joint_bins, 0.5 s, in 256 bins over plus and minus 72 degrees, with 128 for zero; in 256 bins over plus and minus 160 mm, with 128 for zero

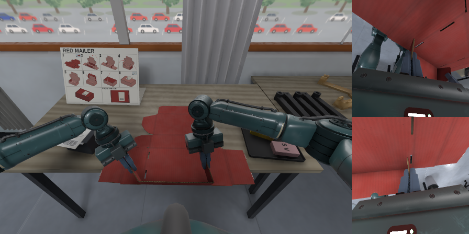R joints 70 24 -84 89 85 -103 54, 405 -101 63, -32 -14 -94, 21 -97 7, 2. L joints 55 48 -68 104 90 -81 82, 393 148 60, -21 -37 -91, 56 -80 20, 2. Torso joints 318. Base. Head 0 41. Camera 114 0 534, 75 0 -66, 0 -100 0

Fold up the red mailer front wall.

149 115 96 126 140 139 116 0 146 104 111 112 124 105 102 0 128 128 128 128 128 128
